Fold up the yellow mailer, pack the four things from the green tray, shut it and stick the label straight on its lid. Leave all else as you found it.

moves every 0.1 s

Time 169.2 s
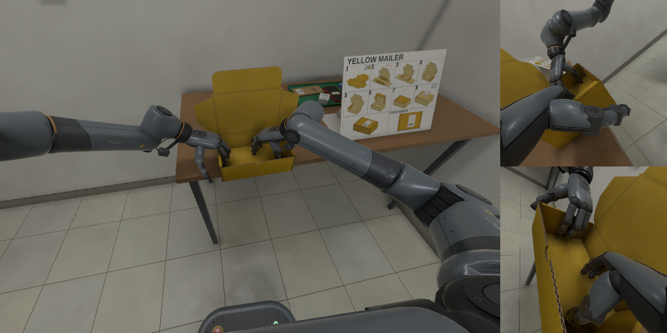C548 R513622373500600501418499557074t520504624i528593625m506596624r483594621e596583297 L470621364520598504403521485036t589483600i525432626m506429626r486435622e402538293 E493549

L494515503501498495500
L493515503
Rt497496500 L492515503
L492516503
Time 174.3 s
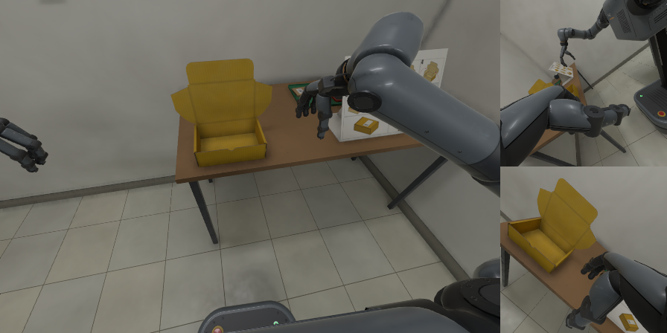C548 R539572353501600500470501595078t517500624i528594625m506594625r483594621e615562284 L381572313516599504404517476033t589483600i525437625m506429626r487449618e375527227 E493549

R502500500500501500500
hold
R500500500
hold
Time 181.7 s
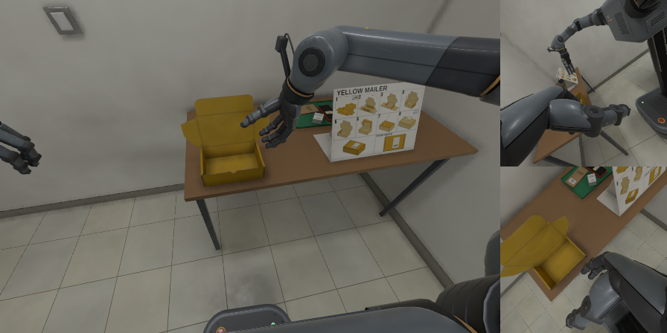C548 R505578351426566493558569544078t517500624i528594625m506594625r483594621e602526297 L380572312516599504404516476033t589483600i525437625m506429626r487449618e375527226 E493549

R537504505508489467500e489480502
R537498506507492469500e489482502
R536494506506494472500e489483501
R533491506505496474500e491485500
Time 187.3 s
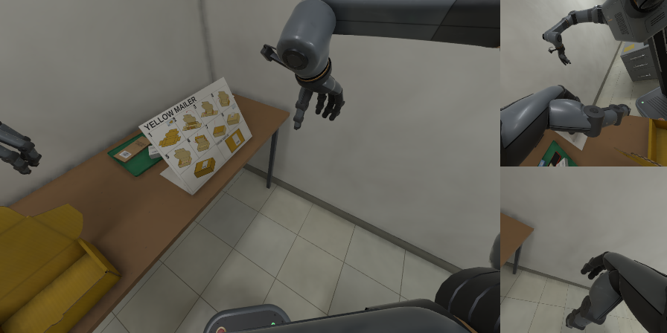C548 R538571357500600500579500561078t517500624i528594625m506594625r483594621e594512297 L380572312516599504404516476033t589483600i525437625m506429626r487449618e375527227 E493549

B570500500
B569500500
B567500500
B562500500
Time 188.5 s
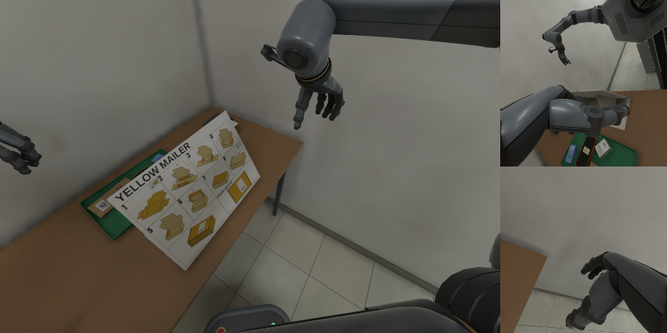C548 R538572357500600500579500561078t517500624i528594625m506594625r483594621e594512296 L380572312516599503404516476033t589483600i525437625m506429626r487449618e375527226 E493549

B500500505
B499500514
B500500525
R498500500 B500500534
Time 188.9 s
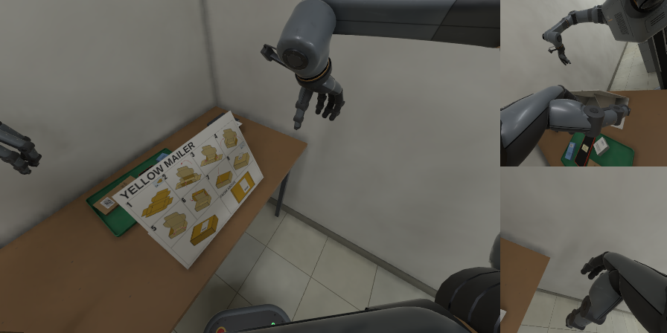C548 R538571357500600500579500561078t517500624i528594625m506594625r483594621e594512297 L380572312516599504404516476033t589483600i525437625m506429626r487449618e375527227 E493549

L498501500 B500500541
B500500548
B500500555
R500499499 B500500562
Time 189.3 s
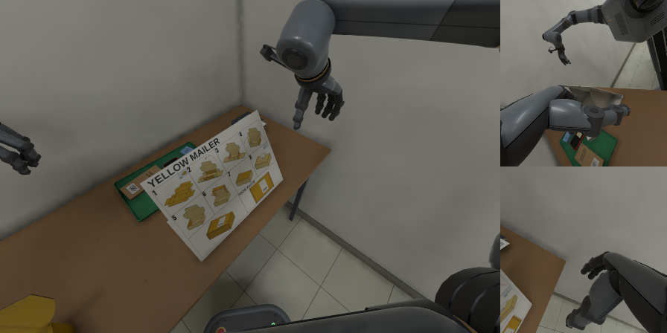C548 R538572357500600500579500561078t517500624i528594625m506594625r483594621e594512296 L380572312516599503404516476033t589483600i525437625m506429626r487449618e375527226 E493549

R499499500 L500500499 B500500568
L499500499 B500500573
R499500500 B500500577
L499500499500499500500 B500500580
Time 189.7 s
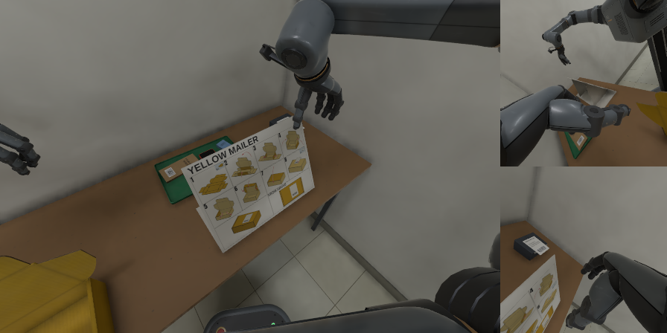C548 R538571357500600500579500561078t517500624i528594625m506594625r483594621e594512296 L380572312516599503404516476033t589483600i525437625m506429626r487449618e375527226 E493549

B500500583
B500500584
R500500500 B500500585
R500500500500499500500 B500500584
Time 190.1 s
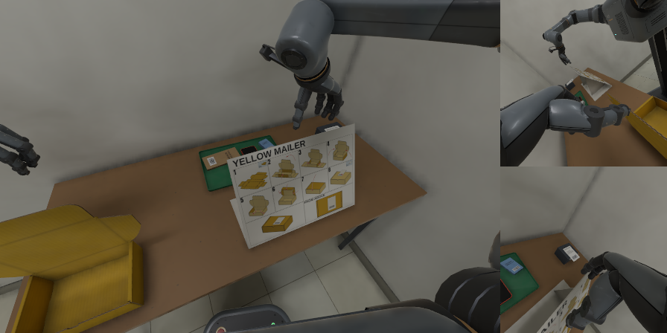C548 R538572357500600500579500561078t517500624i528594625m506594625r483594621e593512297 L380572312516599504405516475033t589483600i525437625m506429626r487449618e375527226 E493549

B500500583
B500500580
B500500576
B500500572
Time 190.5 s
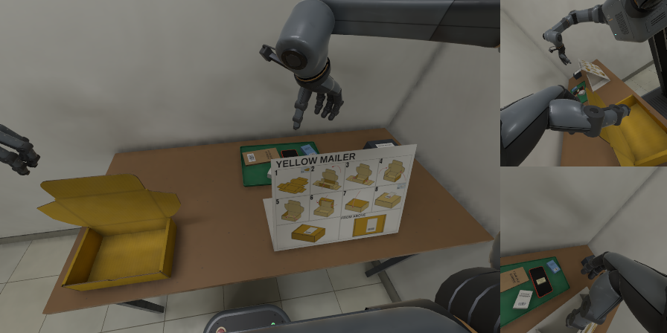C548 R538572358500600500579500562078t517500624i528594625m506594625r483594621e594512297 L380572312516599504405516475033t589483600i525437625m506429626r487449618e375527226 E493549

B500500567
B500500561
L501499500 B500500554
B500500546
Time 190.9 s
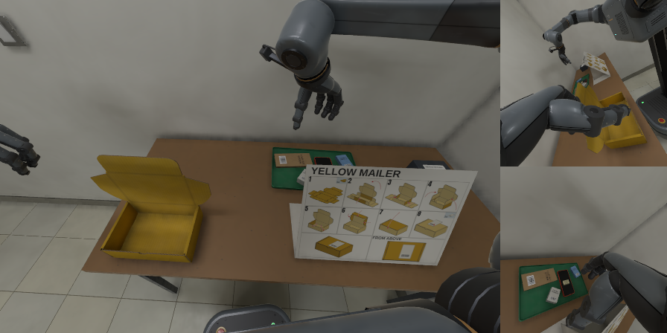C548 R538572358500600500579500562078t517500624i528594625m506594625r483594621e594512297 L380572312516599504405516475033t589483600i525437625m506429626r487449618e375527226 E493549

L502500501 B500500538
R502500499 B500500530
R502500500500501500500 B500500522
L501499500500501500500 B500500512
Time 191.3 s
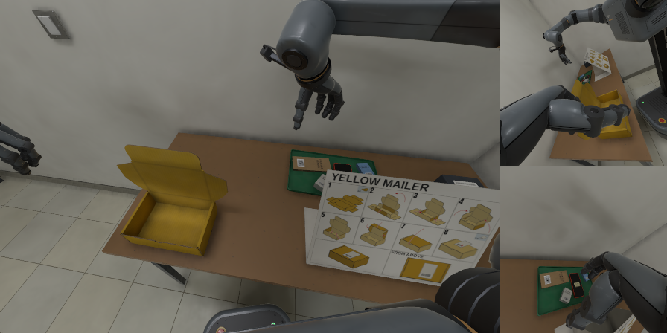C548 R538571357500600500579500561078t517500624i528594625m506594625r483594621e594512297 L380572312516599504405516475033t589483600i525437625m506429626r487449618e375527226 E493549

R501500500 L501499501
hold
hold
hold
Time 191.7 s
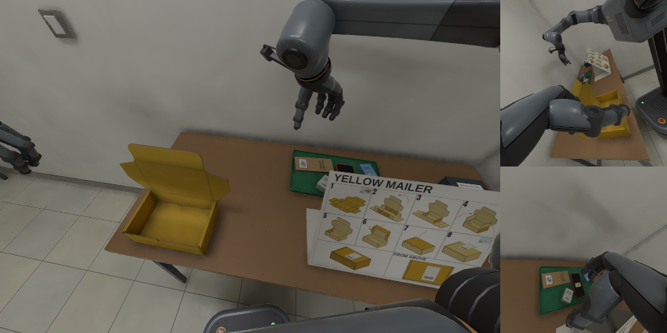C548 R538572357500600500579500561078t517500624i528594625m506594625r483594621e594512296 L380572312516599504404516476033t589483600i525437625m506429626r487449618e375527226 E493549

hold
hold
Rt500499500i500501500
Rt500496500i500505500m500502500r501489499
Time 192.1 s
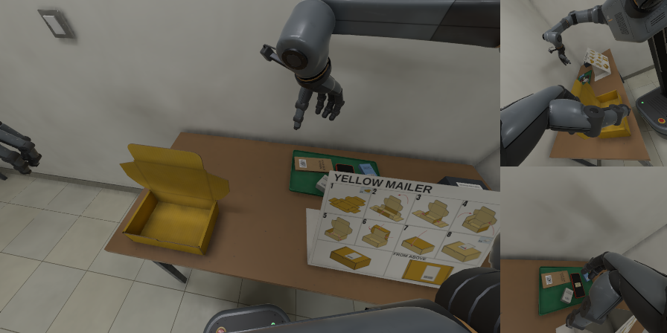C548 R538571357500600500579500561079t517499624i528594625m506594625r483594621e594512297 L380572312516599504404516476033t589483600i525437625m506429626r487449618e375527226 E493549

Rt500492499i501509499m500507500r503466489
Rt500489498m500511500r504451466
Ri501507499m500510500r503459452
Ri500505499r501479460
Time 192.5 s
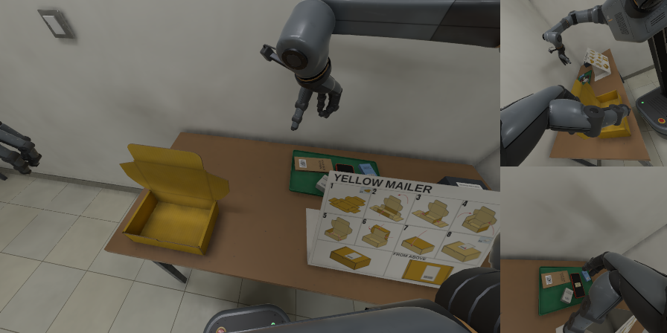C548 R538571357500600500579500561096t516489622i529604624m506605625r487542582e594512297 L380572312516599504404516476033t589483600i525437625m506429626r487449618e375527226 E493549

hold
hold
Rr500500495
hold
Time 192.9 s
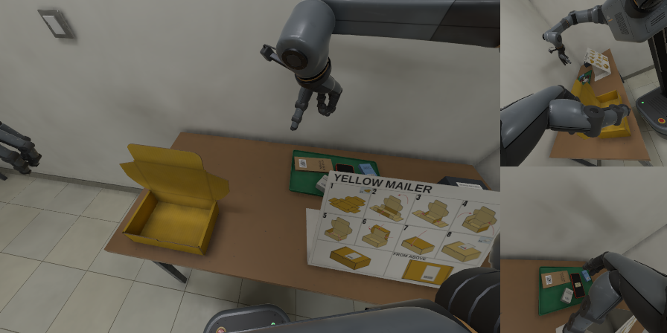C548 R538571357500600500579500561096t516488622i529606623m506606625r487540568e594512297 L380572312516599504404516476033t589483600i525437625m506429626r487449618e375527226 E493549

hold
R506511506500495500500t500505502i500496502m500496500
R513524513500490500500
R518534518500486500500
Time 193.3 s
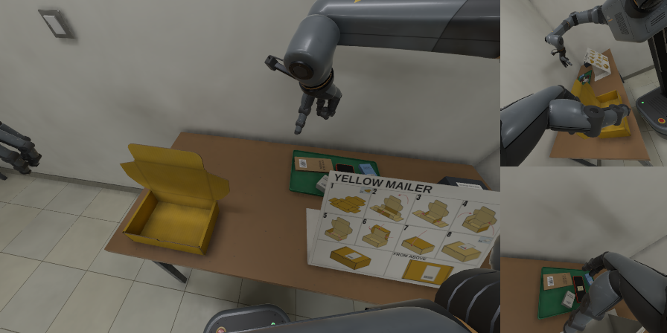C548 R542578361500600500573500568095t517491623i529603625m506603625r487540567e596514296 L380572312516599504404517476033t589483600i525437625m506429626r487449618e375527227 E493549

R521539522500484500500t500501501i500498501m500501500
R523544524500482501500t500506502i500495501m500498500r500500499
R525548526501480501500t500501500i500498500m500499500r500501500
R526550527501479500500t500504501i500498501m500498500
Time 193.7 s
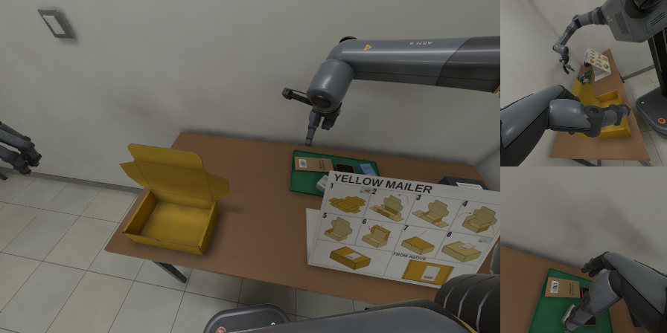C548 R551597372500600499552500586089t517495624i528599625m506602625r487540566e602522294 L380572312516599504404516476033t589483600i525437625m506429626r487449618e375527226 E493549

R526549527501480500500t500512502i500495501m500494500r500500498e508516499
R525546525501481501500t501521503i499490502m500489500r500500497
R523542523501482501500i499490501
R521538521501484501500t500488498i501506499m500504500r500500502
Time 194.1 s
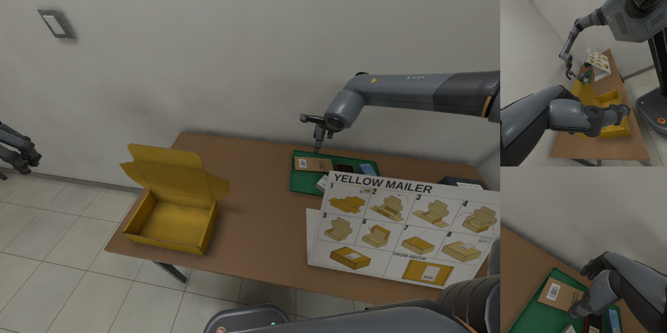C548 R561616382500600499526501596062t517513627i527590627m506592625r487541564e605529295 L380572312516599504404516476033t589483600i525437625m506429626r487449618e375527226 E493549

R518533519501486501500
R515528516501489500500i501509498
R512523513501491500500
R507513507501494500500
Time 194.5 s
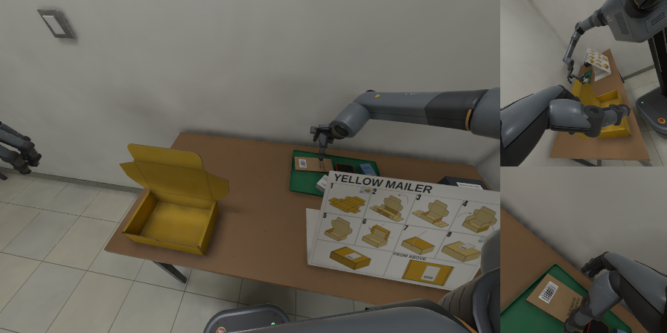C548 R567628389500600499511501599090t517493624i528600625m506600625r487541567e604536297 L380572312516599504404516476033t589483600i525437625m506429626r487449618e375527226 E493549

R503504503
hold
hold
hold
R500500500
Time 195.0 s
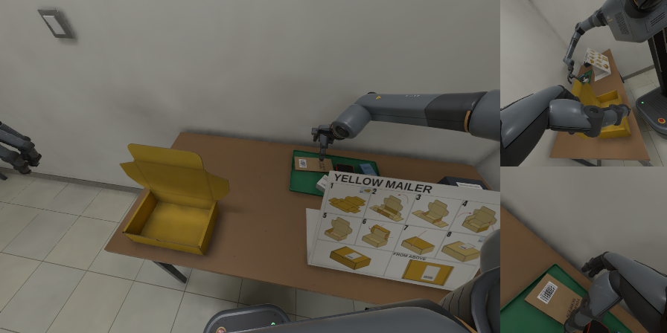C548 R568628389500600500510500600091t517493624i528600625m506601625r487541567e604536298 L380572312516599504404516476033t589483600i525437625m506429626r487449618e375527227 E493549

R500508499
R499521499
R499531500
R499534500
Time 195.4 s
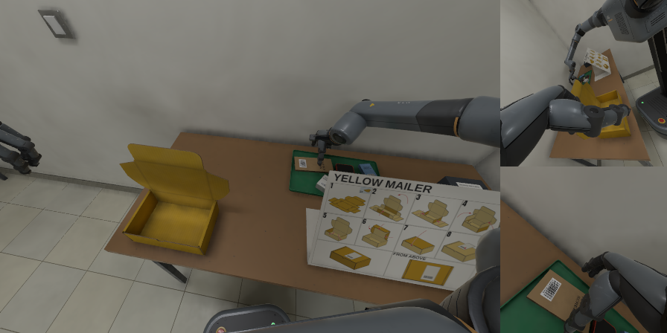C548 R567636389500600500510500600091t517493624i528600625m506601625r487541567e603540300 L380572312516599504404516476033t589483600i525437625m506429626r487449618e375527227 E493549

R499533500
R499528500e492512508
R500523499e492510508
R500519499
